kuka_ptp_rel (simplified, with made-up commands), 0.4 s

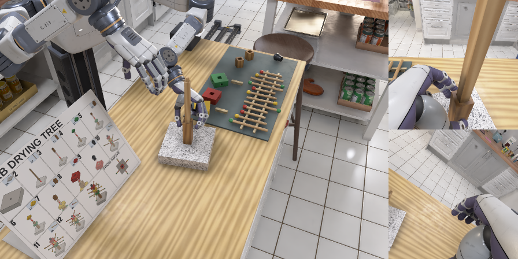R joints 101 33 -63 67 76 -88 14, 680 -207 381, -1 0 -100, 95 32 -1, 80, tips 15 -1 124, 21 95 125, 4 94 125, -12 95 122, -28 94 107. L joints 83 18 -96 91 30 -66 136, 671 -46 114, 37 -54 -75, -84 -54 -2, 43, tips 15 -18 124, 23 -75 125, 6 -76 125, -10 -40 66, -22 -40 59. Torso joints 696. Base. Camera 1229 -622 882, -48 52 -70, 73 68 1

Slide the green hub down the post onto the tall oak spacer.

R: PTP_REL {A1 0.19, A2 -0.16, A3 0.00, A4 -0.29, A5 0.02, A6 -0.12, A7 -0.11}
R: GRIP(80.7)
L: PTP_REL {A1 3.37, A2 11.60, A3 -1.24, A4 10.30, A5 3.53, A6 6.28, A7 -5.59}
L: GRIP(74.3)
L: SET_thumb({thumb_x 0.0, thumb_y 16.1, thumb_z 0.0})
L: SET_index({index_x 1.0, index_y -16.6, index_z 0.0})
L: SET_middle({middle_x 0.0, middle_y -15.9, middle_z 0.0})
L: SET_little({little_x -0.5, little_y 1.1, little_z 0.7})
SET_torso({t1 -1.7})
